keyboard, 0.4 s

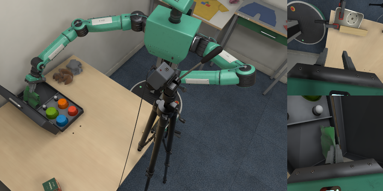R -637 1292 908, -32 83 -46, -47 -56 -68, 3. L 255 1172 852, -17 98 5, -54 -4 -84, 43. Base. Camera 1418, 9 81 58, 99 -11 0

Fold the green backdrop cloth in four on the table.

R> d11 f4 w16 i1 l1
